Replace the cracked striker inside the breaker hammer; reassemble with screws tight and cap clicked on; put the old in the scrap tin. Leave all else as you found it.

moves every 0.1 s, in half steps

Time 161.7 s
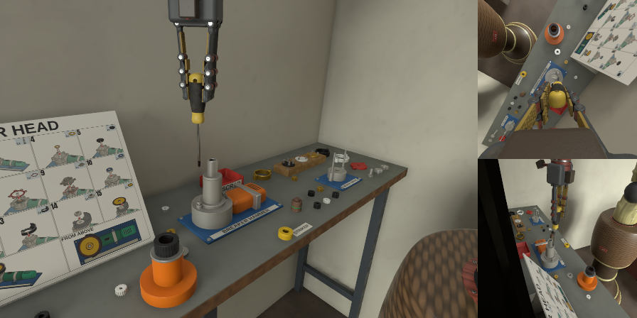C521 R477521401500600501401500516031e554416338

R501602496499446501500
R506584503499460501500
R507550501499478501500
R506520497
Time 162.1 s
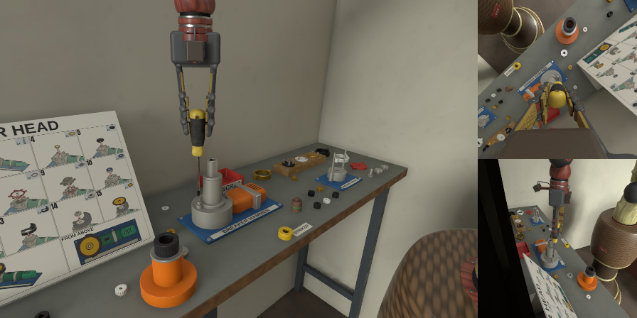C521 R477537402500600500400500491031e550420341

R501500499501500501500
R504498499
R503500500
R503500500
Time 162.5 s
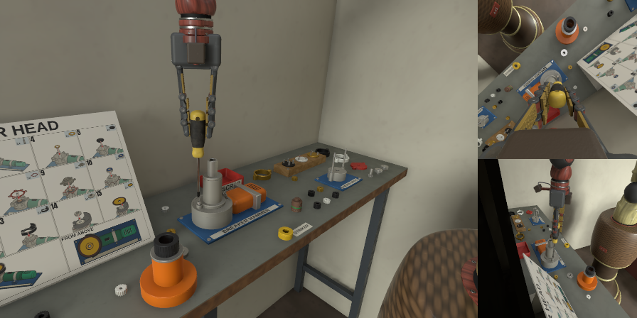C521 R477537401500600500400500491031e550420341

hold
R503498500
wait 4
R503496500
hold
hold
R504504501500526500500
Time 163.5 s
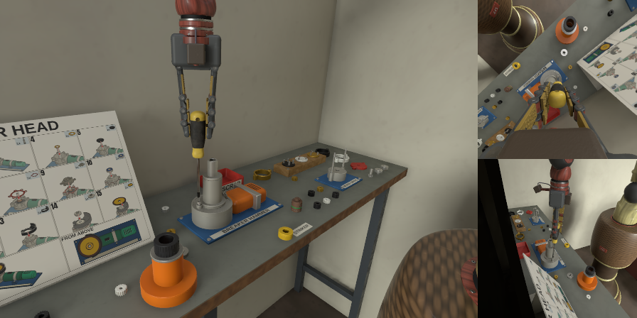C521 R477537401500600500400500492031e550420341

R503514503500548500500
R503524500500540500500
R500522500500524500500
R500514500500548500500
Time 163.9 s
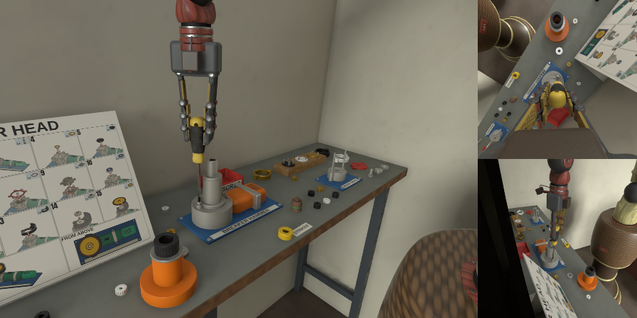C521 R477541402500600500401500516031e548422342

R499512499501590501500
R497512500500616500500
R497512503500622500500
R497512506499622501500
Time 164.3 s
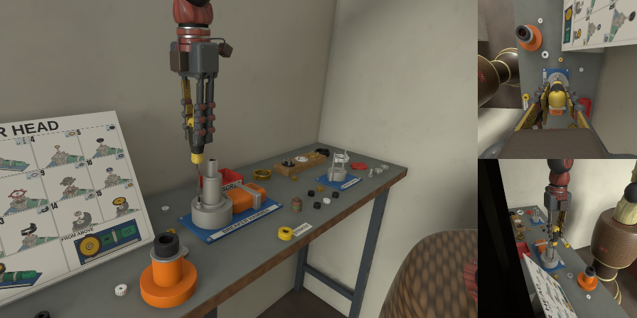C521 R476541402501600500435500576031e547422343

R500510506500622503500
R501510504501624501500
R501510504501624501500
R503510506501622501500
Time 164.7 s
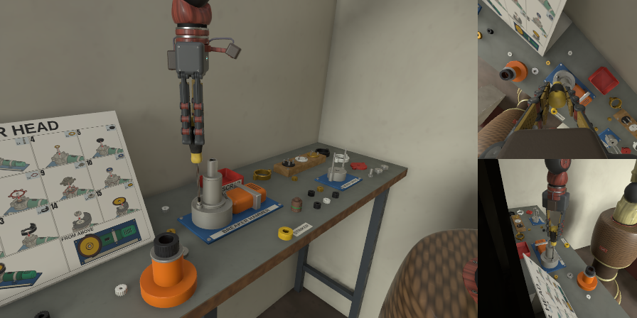C521 R475541403500600500504500600031e546423344

R504510507501622501500
R507510507501622501500
R508510506501624501500
R508510503501624501500
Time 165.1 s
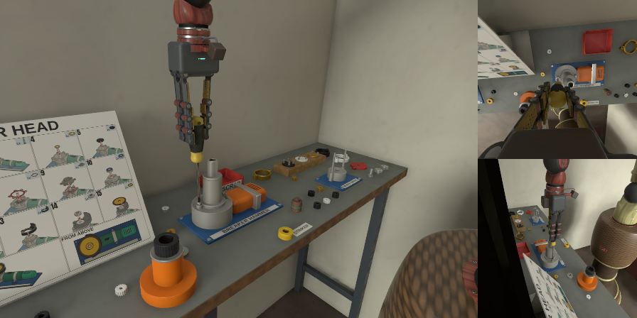C521 R476541405500600500583500555031e547423345

R510510501500622500500
R510510501500622500500
R511510500500622500500
R511510497501624501500
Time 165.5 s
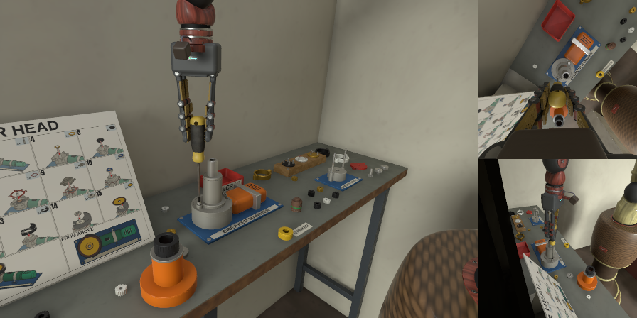C521 R477541405500600500599500484031e547423345

R510510496501624501500
R508510494501622501500
R507510496501622501500
R507510493501622501500
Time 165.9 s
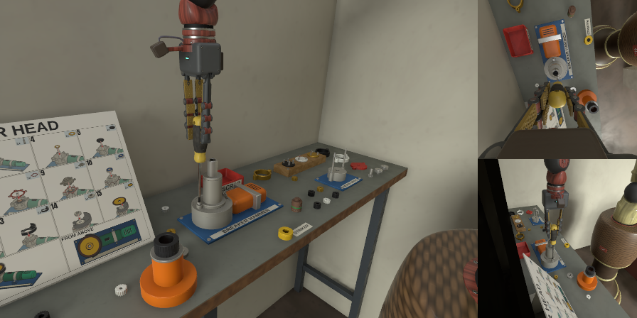C521 R478541405501600500545499411031e548422344

R504510493501616501500
R499510496501576501500
R493510499501534501500
hold
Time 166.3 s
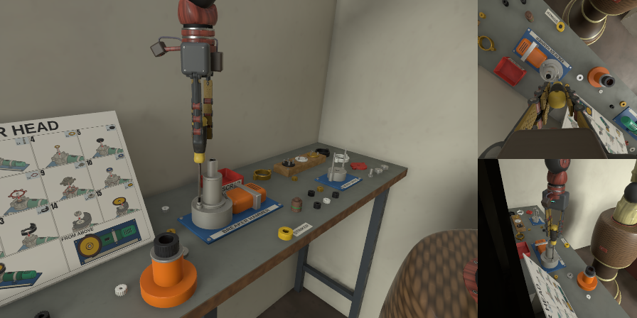C521 R478541404501600499491500400031e547422344

hold
hold
hold
hold
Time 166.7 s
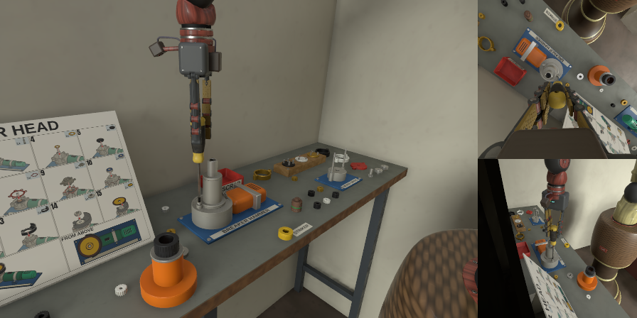C521 R477541404501600500491500400031e547422344

hold
R504496499
R504486499501490501500
R504484499501450501500
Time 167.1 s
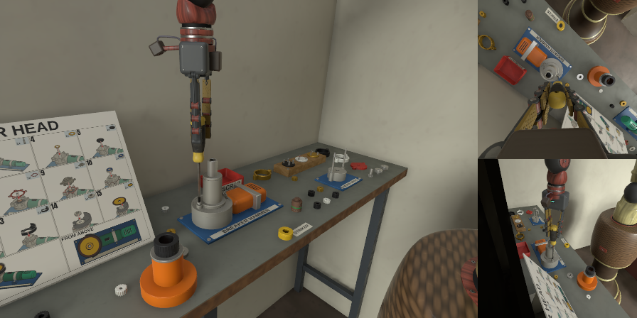C521 R477540404500600500495500400031e548422344

R503486500501404501500
R503492500500378500500
R500494500500372500500
R499496499500372500500
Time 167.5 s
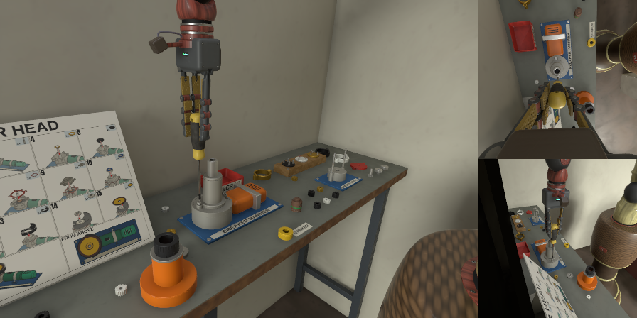C521 R477539404500600500570500429031e548421343

R499498499500372500500
R500498497500372500500
R500496497500372500500
R501496496500372500500
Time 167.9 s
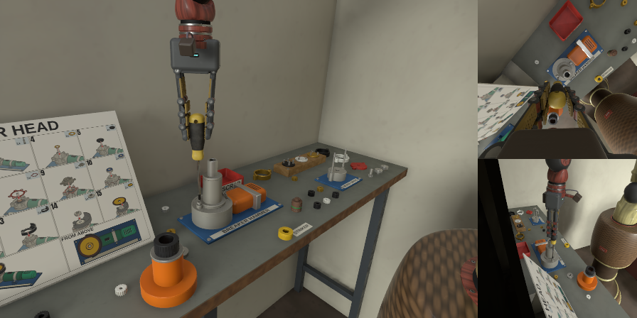C521 R477539404500600500600500509031e548421343

R503496497500372500500
R503498497500372500500
R503498497500372500500
R503496497500372500500
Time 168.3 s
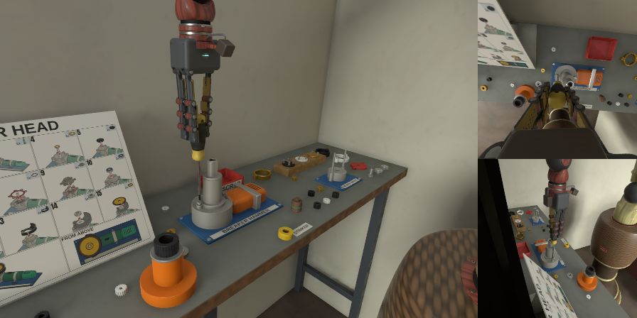C521 R477539403500600500556500583031e548421343

R503496497500372500500
R504496499500372500500
R504498499500372500500
R504496499500372500500
